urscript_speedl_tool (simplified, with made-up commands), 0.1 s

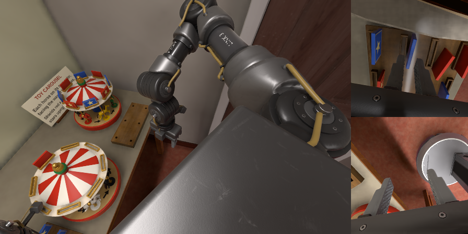R -35 577 313, 0 100 0, 84 0 -54, 57. L -433 680 -15, 0 100 -1, 94 0 -33, 18. Base. Camera 759, 0 80 60, 100 0 0

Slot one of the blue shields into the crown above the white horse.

right: speedl(in_tool([0.000, 0.000, 0.000, 0.00, 0.00, 0.00]), a=5)
right: rq_move(122)
left: speedl(in_tool([0.010, 0.005, 0.072, 0.00, 0.02, -0.04]), a=5)
left: rq_move(214)
set_base([0.000, 0.000, 0.00])
